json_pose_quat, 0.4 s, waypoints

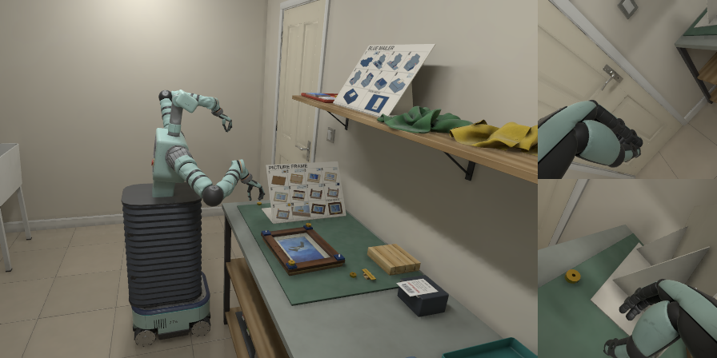R 439 -269 923, -1 -1 -100, 100 -3 -1, 36, tips 12 15 105, 20 63 106, 5 63 105. L 411 362 1155, 1 0 -100, -100 3 -1, 0, tips 12 -36 104, 20 -41 105, 6 -43 105. Base. Camera -51 -1943 1635, 30 90 -33, 95 -30 5
{"right": {"position": [0.439, -0.269, 0.923], "rotation": [0.001, 0.719, 0.695, -0.005], "gripper": 0.036, "thumb": [0.012, 0.015, 0.105], "index": [0.020, 0.063, 0.106], "middle": [0.005, 0.063, 0.105]}, "left": {"position": [0.411, 0.362, 1.155], "rotation": [0.002, -0.696, 0.718, -0.003], "gripper": 0.000, "thumb": [0.012, -0.036, 0.104], "index": [0.020, -0.041, 0.105], "middle": [0.006, -0.043, 0.105]}, "base": [0.000, 0.000, 0.000]}

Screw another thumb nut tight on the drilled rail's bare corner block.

{"right": {"position": [0.491, -0.182, 0.912], "rotation": [-0.001, 0.525, 0.851, 0.000], "thumb": [0.013, 0.015, 0.105]}, "left": {"thumb": [0.012, -0.039, 0.103], "index": [0.019, -0.040, 0.105], "middle": [0.006, -0.041, 0.104]}}
